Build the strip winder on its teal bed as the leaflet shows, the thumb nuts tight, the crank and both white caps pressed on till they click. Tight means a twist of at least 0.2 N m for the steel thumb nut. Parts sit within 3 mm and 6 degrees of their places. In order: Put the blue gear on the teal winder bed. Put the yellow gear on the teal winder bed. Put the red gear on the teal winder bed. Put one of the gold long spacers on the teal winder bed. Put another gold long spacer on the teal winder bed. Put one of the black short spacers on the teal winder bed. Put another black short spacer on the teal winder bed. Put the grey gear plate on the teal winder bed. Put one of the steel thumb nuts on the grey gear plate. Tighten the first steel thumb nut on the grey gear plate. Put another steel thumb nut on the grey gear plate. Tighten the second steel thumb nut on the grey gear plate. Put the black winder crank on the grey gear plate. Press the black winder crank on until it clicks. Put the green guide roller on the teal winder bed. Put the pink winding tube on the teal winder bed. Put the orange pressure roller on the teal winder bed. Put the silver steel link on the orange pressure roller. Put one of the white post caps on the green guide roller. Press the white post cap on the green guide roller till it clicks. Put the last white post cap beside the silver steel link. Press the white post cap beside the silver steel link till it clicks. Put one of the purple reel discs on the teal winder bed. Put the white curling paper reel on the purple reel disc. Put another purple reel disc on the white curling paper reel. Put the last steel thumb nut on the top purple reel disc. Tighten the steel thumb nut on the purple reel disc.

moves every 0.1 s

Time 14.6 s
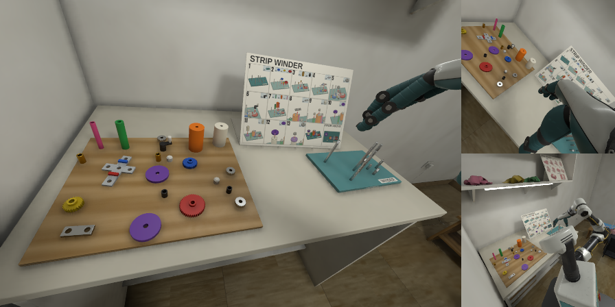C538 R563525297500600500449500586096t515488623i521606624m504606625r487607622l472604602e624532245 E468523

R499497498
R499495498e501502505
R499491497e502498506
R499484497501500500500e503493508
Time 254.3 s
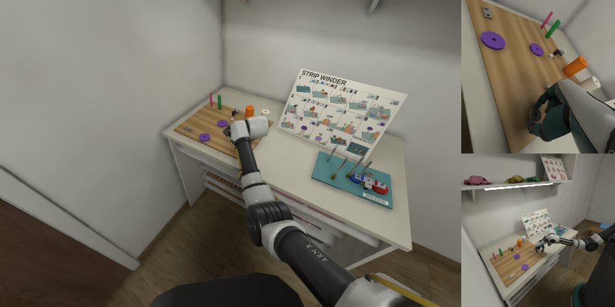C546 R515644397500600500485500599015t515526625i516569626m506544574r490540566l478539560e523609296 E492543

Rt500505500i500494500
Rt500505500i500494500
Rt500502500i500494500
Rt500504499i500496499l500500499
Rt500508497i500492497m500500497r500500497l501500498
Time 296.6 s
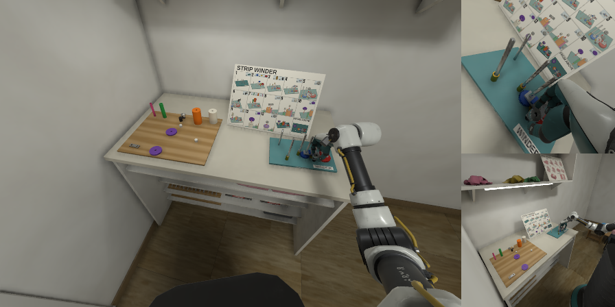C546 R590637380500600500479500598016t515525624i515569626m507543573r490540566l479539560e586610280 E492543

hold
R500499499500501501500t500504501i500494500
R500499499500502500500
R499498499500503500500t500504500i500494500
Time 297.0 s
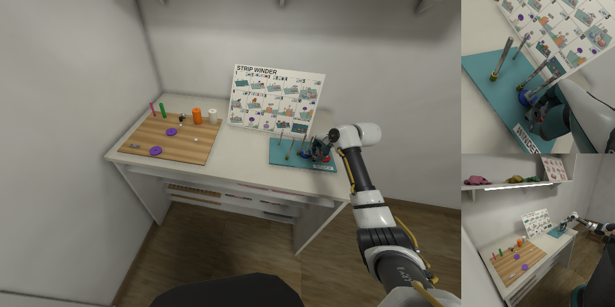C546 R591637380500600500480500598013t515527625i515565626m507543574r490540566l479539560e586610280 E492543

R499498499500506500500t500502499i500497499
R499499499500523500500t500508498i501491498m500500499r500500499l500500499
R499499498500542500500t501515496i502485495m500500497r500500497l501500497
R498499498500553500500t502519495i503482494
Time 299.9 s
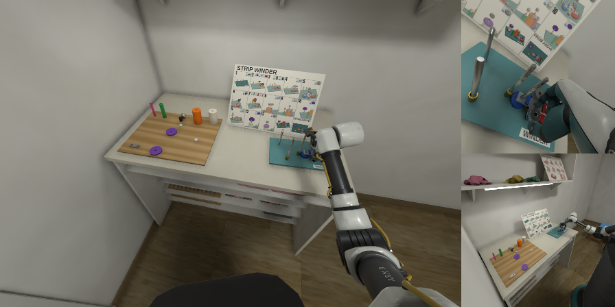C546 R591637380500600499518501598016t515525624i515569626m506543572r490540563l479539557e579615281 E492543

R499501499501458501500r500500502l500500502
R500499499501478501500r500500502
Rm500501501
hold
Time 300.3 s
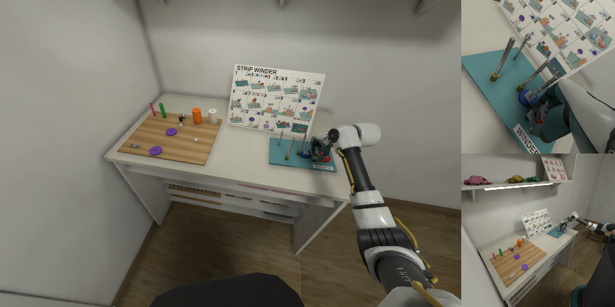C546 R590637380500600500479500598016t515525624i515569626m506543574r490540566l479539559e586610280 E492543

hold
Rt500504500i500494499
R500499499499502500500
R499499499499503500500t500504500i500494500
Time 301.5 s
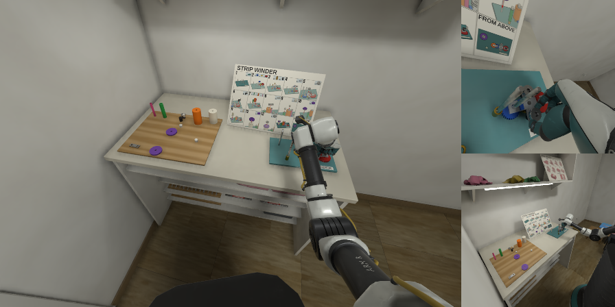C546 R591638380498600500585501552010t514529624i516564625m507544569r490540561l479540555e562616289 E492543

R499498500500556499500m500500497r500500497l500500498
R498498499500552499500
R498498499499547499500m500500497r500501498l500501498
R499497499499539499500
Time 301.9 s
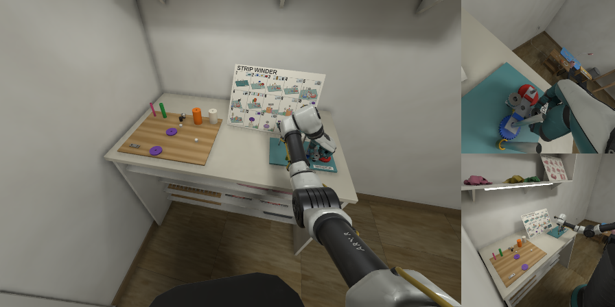C546 R591638380500600500599500483010t514529624i515564625m507544565r491540558l479540552e552604303 E492543

R499497499500522499500m500500497r499501499
hold
Rm500501498r499501499l500501499
hold
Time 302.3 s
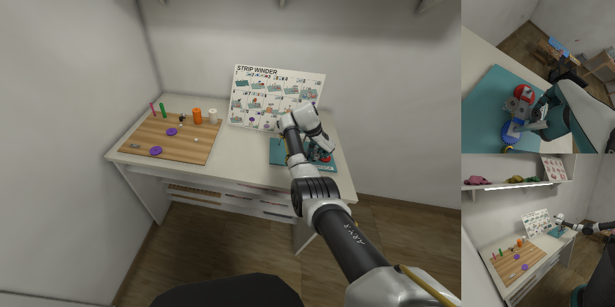C546 R591638379500600501596500471010t514529624i515564625m507544563r490541557l478541552e550598307 E492543

R499498500500499500500t502510498i501491498
R499498500500497500500t500502500i500498500m500499501r500500501l500499501
R499497499500490500500t500498500i500502500r500499501
R499496499500476500500t500497500i500503500
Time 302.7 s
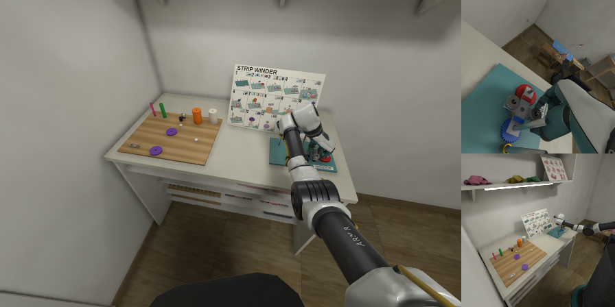C546 R591637379500600501598500481013t514528624i515566626m507544563r490541558l478540552e551600306 E492543

R500495499500464500500
R500495499500455500500
R499496498500449500500m500500502r500500501l501500501
R499498498500445500500m500500503r500500502
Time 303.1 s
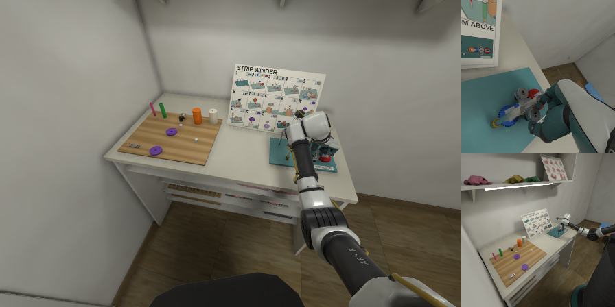C546 R591636379500600500588500547015t514526624i515568625m507544565r490540558l478540553e557613294 E492543

R499498499500444500500t501499500m500500506r500499503l501499504
R500498499500444501500i500501500m500500506r500498503
R500498499501443501500r500498503l500500503
R499499499501445501500m499500504r500500502l500500503
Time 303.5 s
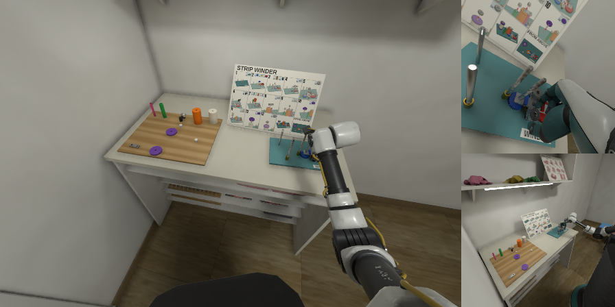C546 R591637380500600499527500596016t515525624i515569626m507543571r490538562l478539557e574616282 E492543

R499501499501447501500r500500502l500500502
R499501499501457501500
R499499499501478501500m500500502r500500502l500500501
R499498499500493501500
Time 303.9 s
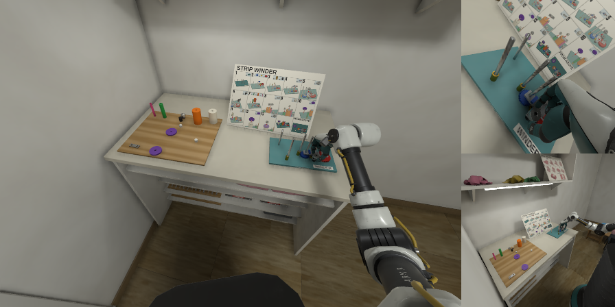C546 R590637380500600500479500598016t515525624i515569626m506543573r490539564l478539559e586610280 E492543

Rr500501501l501500501
Rr500501501
Rt500504500i500494500r500501501
R500499499500502500500
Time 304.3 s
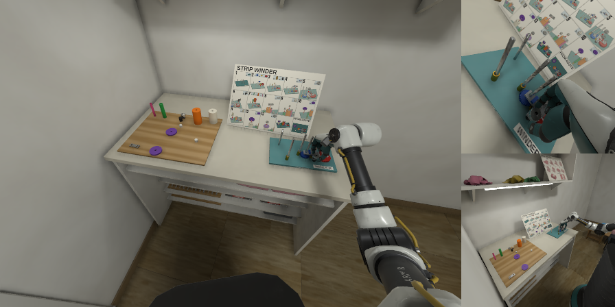C546 R591637380500600500479500598013t515527624i515567626m506543574r490540566l479539559e586610280 E492543

Rt500504500i500494500
R499498499500502500500t500499500i500498499
R499499499500512500500t501506499i501492498m500500499r500500499
R499499499500532500500t501513497i502486496m500500497r500500497l500500497
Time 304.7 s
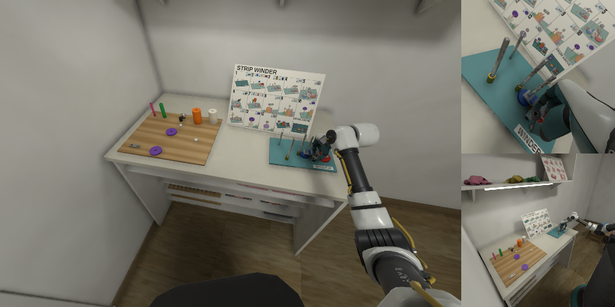C546 R591638380499600500492500600012t515527624i515564625m506543574r490540565l479539559e585611280 E492543

R499499499500547500500t502517495i503482494
R498499499500554500500m500500497r500500497
R498498499500557500500t503517495m500500497r500500497l501501498
R498498499499558499500t504517495m500500497l501501498
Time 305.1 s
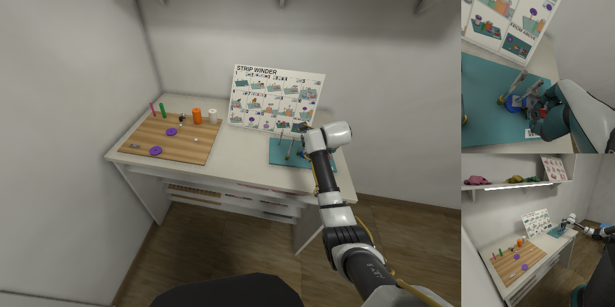C546 R591638380498600500556501583010t513529624i516563625m506543570r490540562l479540556e569617284 E492543

R498498500499557499500m500500497r500500497l501501498
R498498500499557499500m500500497r500501497l500500498
R498498499500555499500
R498498499500550499500t506517495m500500497r500501498l500500498
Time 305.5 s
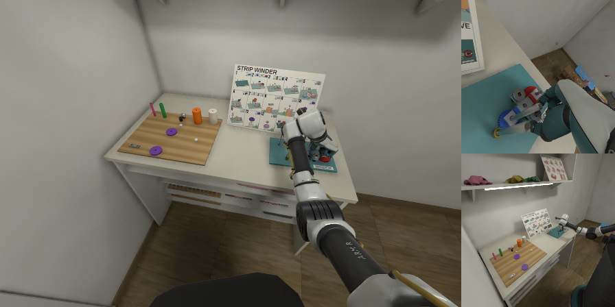C546 R591638380499600501600501508010t513529624i516563625m506543566r490540558l479540553e554610297 E492543

R499498500499546499500
R499497499499532500500
R498497498500514500500t506518495m500501498r500501499l500501499
hold
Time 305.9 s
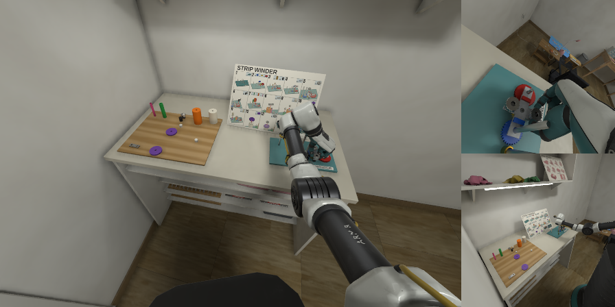C546 R591638379500600501596500471010t515529624i516563625m506544564r490541557l479541552e550598307 E492543

hold
R499498500500498500500t503515496i501485496m500501499
R499497500500494500500t501507498i500493498
R499496499500481500500t500499500i501500500m500500501
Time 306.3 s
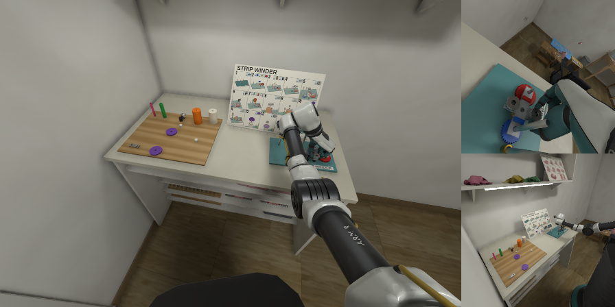C546 R591638380500600501597500478011t516529624i515565626m506545562r490542557l478541552e550599306 E492543

R499495499500467500500t500497500i501502500m500499501
R499494499500457500500t499496500i501502500
R500495499500450500500
R500497498500446500500t500499500
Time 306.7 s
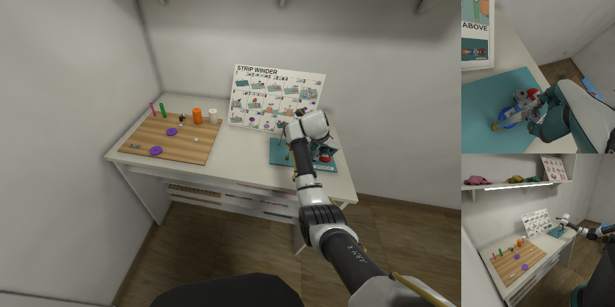C546 R591636380499600500591501540016t515525624i516567626m506544563r490542557l478541552e556612295 E492543

R500498498500443500500m500500502r500499502l500499501
R499498499501443500500i499501500m500499506r500499504l501498503
R499498499501443501500m500499507l500498506
R499499499500444501500i499501500m500500506r500500506
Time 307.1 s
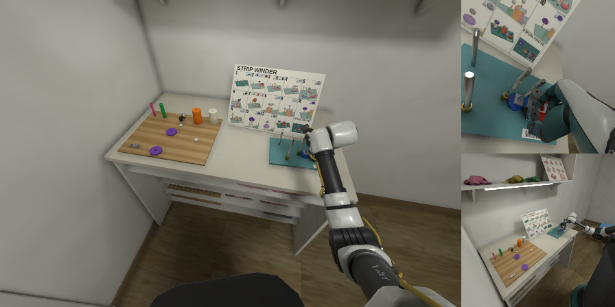C546 R591636380500600499533501594016t516525624i515568626m506543570r491540561l479539556e573616283 E492543

R500501499500446501500t499499500m500500502
R500502499501452501500m500500502r500500504l501500502
R500500499501471501500m500500502
R499498499501489501500l501500502
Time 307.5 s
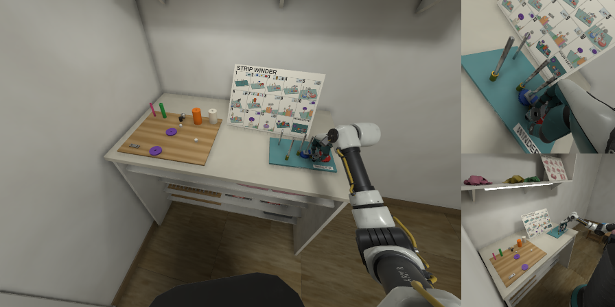C546 R590637380500600500479500598017t515524624i515569626m506543572r491540565l479539559e585610280 E492543

Rm500500502l500500501
Rm500501502
R500499499t500504500i500494500
R500499499500502500500
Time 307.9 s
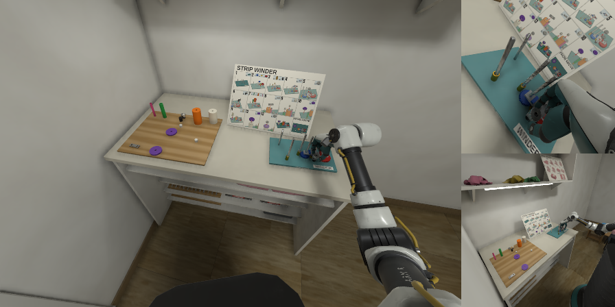C546 R591638380500600500479500598014t515526624i515566626m507544574r491540565l479539559e586610280 E492543

Rt500504500i500494500
R499498499499502500500t500499500i500498499
R499499499499507500500t501512497i502485495m500500498r499500499l500500499
R499499499500526500500t503525491i505474489m500500497r499500497l500500497
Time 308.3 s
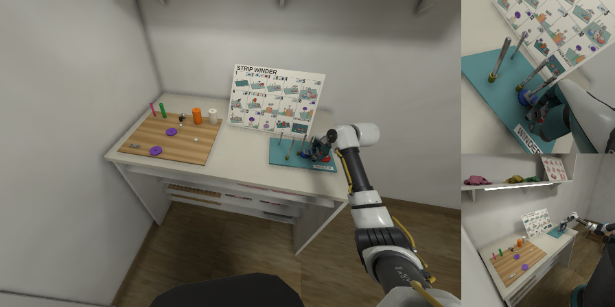C546 R591638380500600499487501599011t514528624i515563625m507544573r490540565l479539559e585611280 E492543

R499499498500544500500t504533487i506467485m500500497l501500497
R499498498500554500500m500500497r500500497
R498498499500555500500t508530488m500500497r500500497l501501498
R499499499500557499500m500500497l501501498
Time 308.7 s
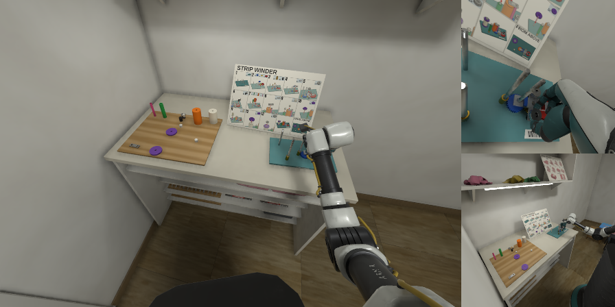C546 R591638380498600501559501581009t511529624i517562625m507544569r490540561l479540556e571617283 E492543

R499499498499557499500t510531487i504469485m500500497r500500497l500500498
R499499498499557499500m500500497r500501497l500500498
R499499499499556499500
R498498499499553499500m500500497r500501498l500501498
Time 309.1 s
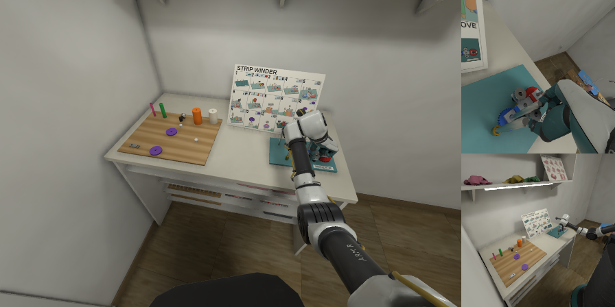C546 R591638380499600501599501513010t514529624i516562625m507544566r490541558l479540553e555611296 E492543

R498498500499548499500
R498498499500536500500
R498497499500519500500t508531487m500501498r500501499l500501499
hold
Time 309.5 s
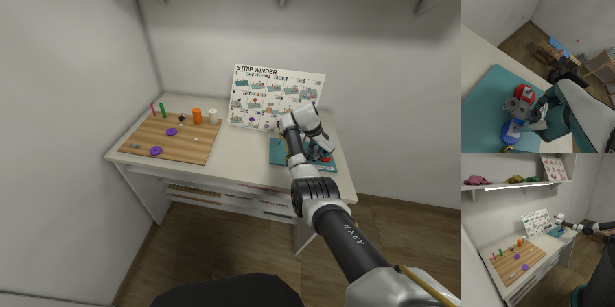C546 R591638379500600501596500471010t515529624i516562625m507545563r490542557l478541552e550598307 E492543

hold
R499498500500500500500r500501499
hold
hold
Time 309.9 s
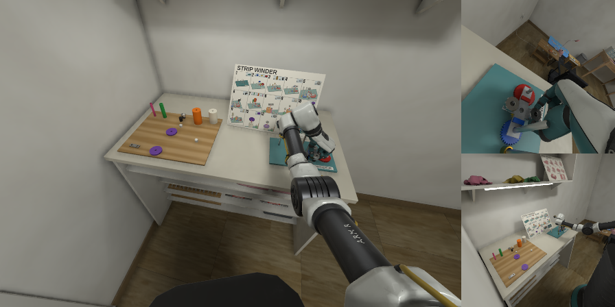C546 R591638379500600500596500471010t516529624i516562625m507545563r490543556l478541551e550598308 E492543

R499498500500498500500t503518495i502482494
R499497500500494500500t500502500i500498500
R499496500501480501500t500498500i500502500
R499495500501466501500t500496500i501503500
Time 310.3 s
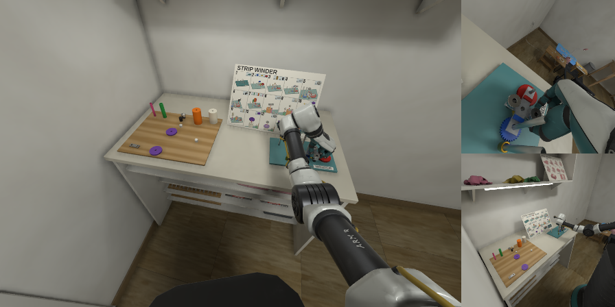C546 R591637379500600501600501490014t516527624i515566626m507545563r490543556l478541551e551601304 E492543

R499494499500457500500t500496499i501503499
R499495499500451500500t500497500
R500497499500447500500
R500498499501444500500m500499503r500499502l500499501
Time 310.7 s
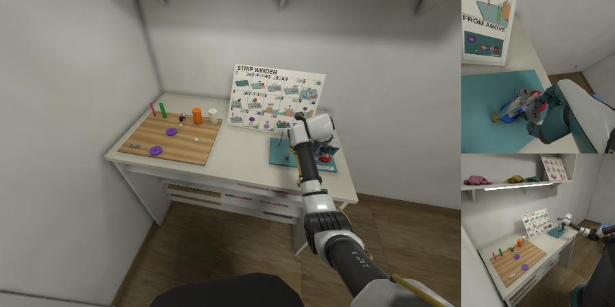C546 R591636380500600500582501558018t516524624i516568625m507545563r490543556l478541551e559614292 E492543

R500498499501443500500i499501500m500499506r500499504l501497503
R499498499500443500500t499501500l501498505
R499499499500444501500m500500506r500499506l500499503
R499501499500446501500m500500505l500500502
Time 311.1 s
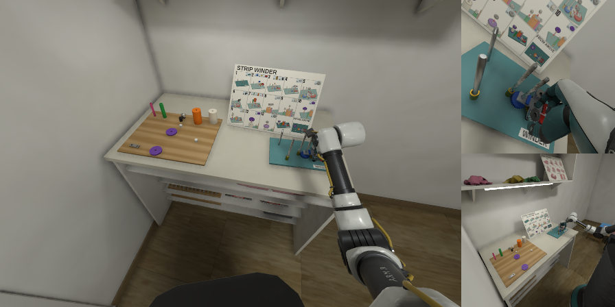C546 R591637380501600499514501599017t515524624i515569625m507544570r490541562l478539556e577615281 E492543

R500502499501453502500m500499504r500499505l500500502
R500500499501471502500m499500502r500500502
Rm499500502r500500502
Rl501500502
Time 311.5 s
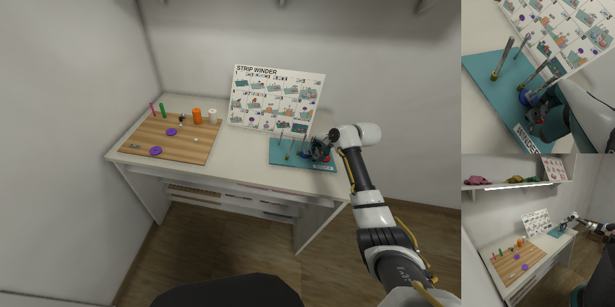C546 R591637380500600500479500598017t515524624i515569625m506543573r490541565l478539557e586610280 E492543

Rm500500501
R499499499500500500500t500504500i500496500
Rl500500501
hold
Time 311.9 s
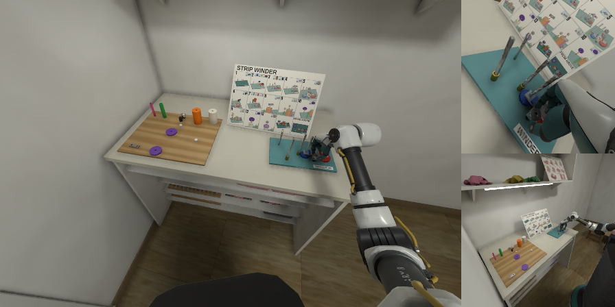C546 R591638380499600500479500598013t515527624i515566625m506543574r490541566l479539559e586610280 E492543

Rt500499500i500496500
Ri500496500
Ri500496500
Rt501509499i501492498
Rt502524493i503479492m500500497r500500497l500500498
Rt504536485i506467483l501500497
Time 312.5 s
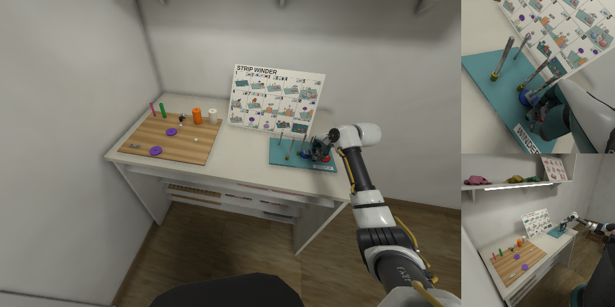C546 R591638380499600500479500598010t515529624i515563625m506544572r490541565l479539558e586610280 E492543

Rt504536484i507466482m500500497
R499498499500503500500t504537483i507465481m500500497r500500497l501501497
R499498499500516500500m500500497
R499498498500529500500m500500497r500500497l500500498
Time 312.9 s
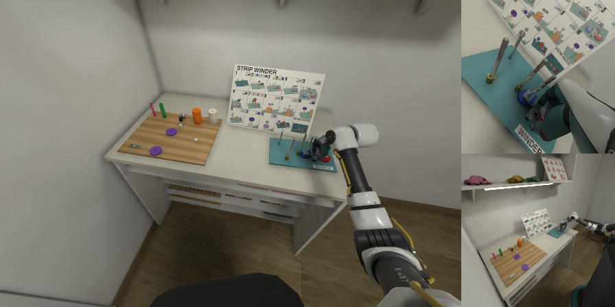C546 R590638380499600500494500600009t513529624i516562625m506544569r491541561l479540555e585611280 E492543

R499498498500534500500m500500497r499500497l500500498
R499499499500535499500
R499498499500536499500t508536483i506465482m500500497r500501497l500501498
R499498499500536499500
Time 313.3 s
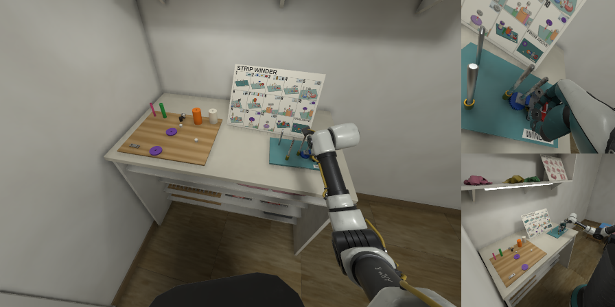C546 R591638380499600501543500590009t512530624i516563625m506544565r490541558l479540553e574616281 E492543

R500499499499536499500
R499498499499536500500t509536483m500501498r499501498l500501499
R499499499500536500500
R499499499500532499500
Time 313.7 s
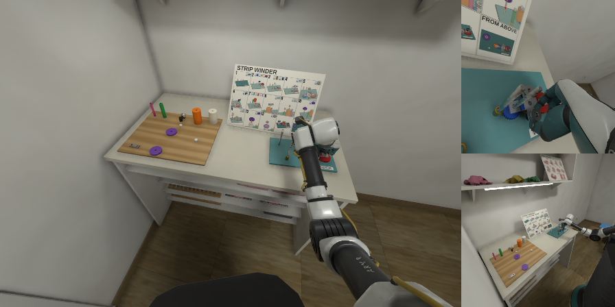C546 R591638380499600501582500557009t513530624i516563625m506545563r490542556l478541551e562616288 E492543

R499498499499520499500
hold
R499498499500501500500
hold
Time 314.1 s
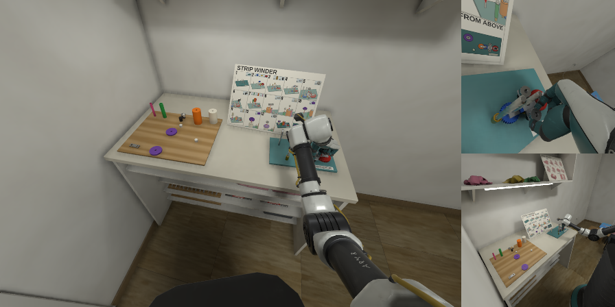C546 R591638380500600501588500547009t514530624i516563625m506545563r490542556l478541551e559615291 E492543

hold
R499499499500514500500
R499499499500529500500
R498498499500536500500
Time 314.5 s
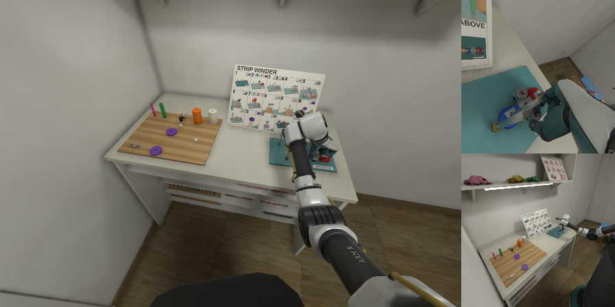C546 R591638380500600501597500523009t514530624i516563625m506545563r490542556l478541551e556612295 E492543

R498498499500534500500t508537483r500501500
R499498499500522500500
hold
hold
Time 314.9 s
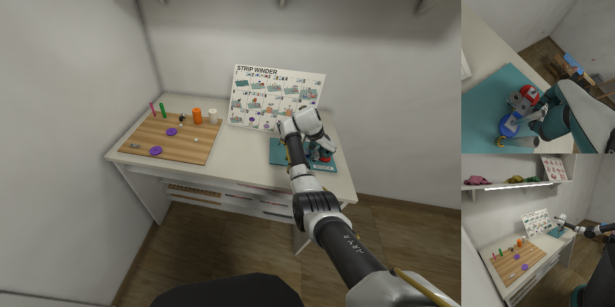C546 R591638379500600501600500497009t516530624i516563625m506545563r490543556l478541551e552606301 E492543

hold
R499498500500509500500
R499498500500517500500
R499498500500521500500
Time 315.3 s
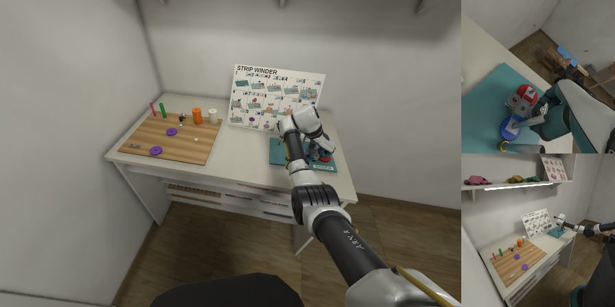C546 R591638380500600500598500482009t516530624i516563625m506545563r490543556l478541551e551602304 E492543

R499498500500520500500
R499498500500513500500
R499498499500506500500
hold
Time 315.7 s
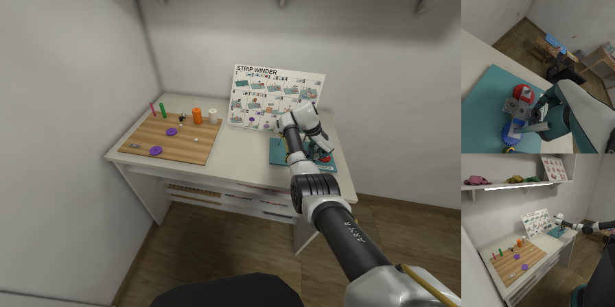C546 R591638380500600501594500466009t516530624i516563625m506545563r490543556l478541551e550596309 E492543

hold
R499498500t505528489i505472488
Rt501510497i501490497
Rt500499500i500501500
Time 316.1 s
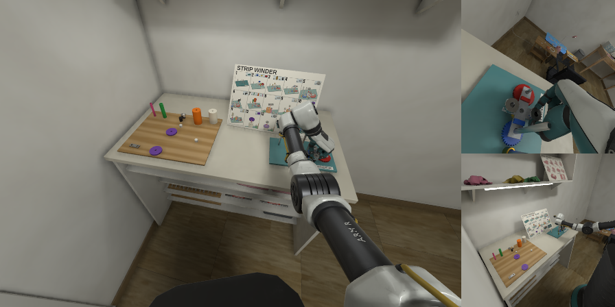C546 R591638380500600501594500466011t515529624i515564625m506545563r490543556l478541551e550596309 E492543

Rt500497500i500503500
Rt501495500i501505500
Rt501495500i500505500m500501503r500499502l500499502
Rt501495500i500503500m500500506r500498506l501498506
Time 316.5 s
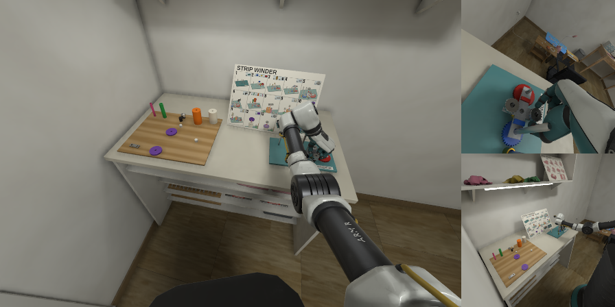C546 R591638380500600501594501466018t515525624i516569625m506545565r490542557l478541552e550596309 E492543

Rr500498506
R498497500499497500500m500500506r500500502l500499503
R498495500499485500500t501498501r500500502l500500502
R498493500499471499500m500500502r500500502l500500502
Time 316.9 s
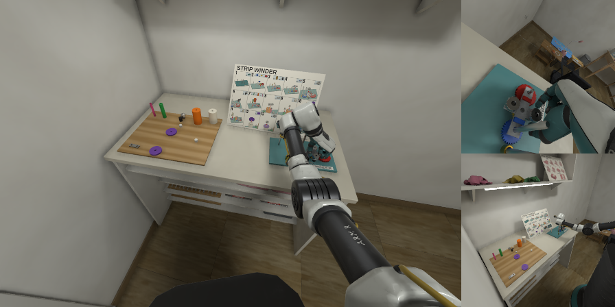C546 R591637380499600501598501480020t515522624i515570625m506545571r490541562l478539557e550599307 E492543

R498494499499461499500m500500502
R500496498499455499500t500501500r500500502
R501497498500451499500t500502500r500500502l501500501
R501498498501450500500m500499501
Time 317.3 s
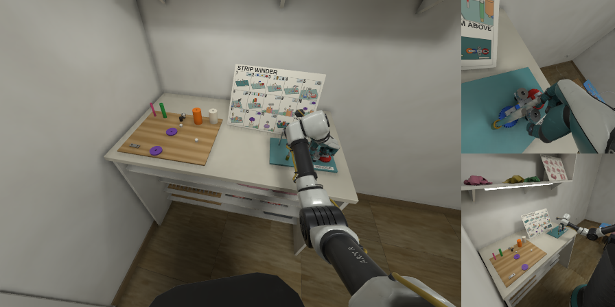C546 R591636380500600500590500544020t515523625i515570625m506545573r490541565l479539559e557612294 E492543

R499498498500450500500
R499498499500450500500m500499501
R499499499501451500500
R499501499501450501500
